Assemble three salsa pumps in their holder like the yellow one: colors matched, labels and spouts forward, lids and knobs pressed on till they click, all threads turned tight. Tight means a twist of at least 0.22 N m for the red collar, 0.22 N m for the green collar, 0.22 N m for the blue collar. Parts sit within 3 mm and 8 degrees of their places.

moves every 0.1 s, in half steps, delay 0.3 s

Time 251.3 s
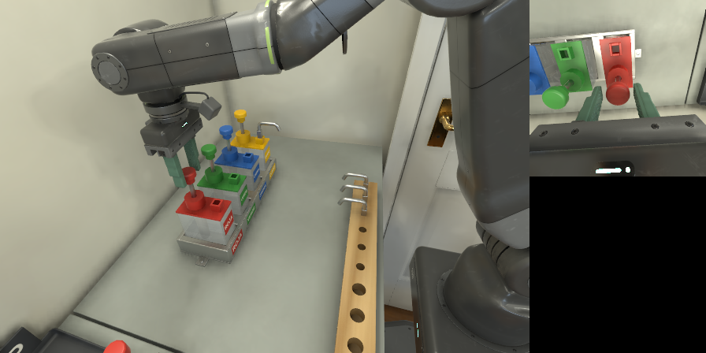C538 R457582362500600500469500405046e541500330

R502474498
R506450501500502500484
R520434504500514500500
R535434506500530500500
R555460512500548500500
R570494515500564500500
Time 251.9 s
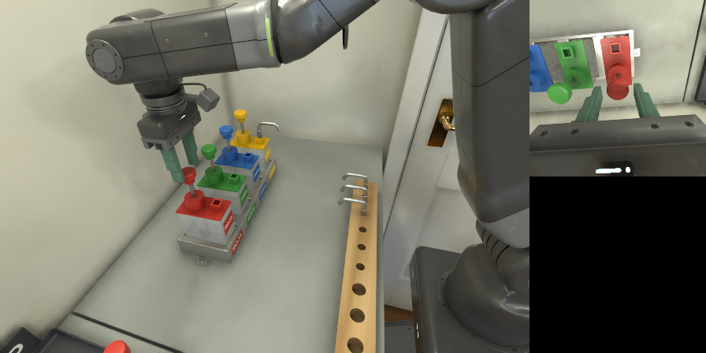C538 R457576362500600500467500405046e544498330

R578518516500570500500
R580526517500572500500
R580528517500572500500
R580528517500572500500
R580526517500572500500
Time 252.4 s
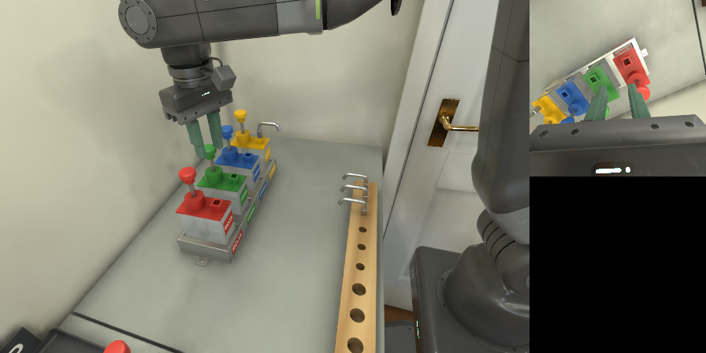C538 R474571365500600500425500434030e558491329

R580526517500572498500
R580528517500570498500
R578528516502570500500
R578526516502572500500
R578526516500572500500
